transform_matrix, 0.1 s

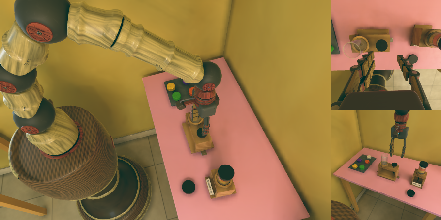R 579 -184 243, -2 -1 -100, -7 -100 1, 58. Base. Camera 369 -556 1035, 11 52 -85, 93 -34 -9
matrix: 0.997 -0.075 -0.017 0.579 -0.075 -0.997 -0.007 -0.184 -0.017 0.008 -1.000 0.243; gripper: 0.058
base: 0.000 0.000 0.000

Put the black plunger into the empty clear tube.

matrix: 0.996 -0.084 -0.011 0.598 -0.084 -0.996 -0.003 -0.171 -0.011 0.004 -1.000 0.224
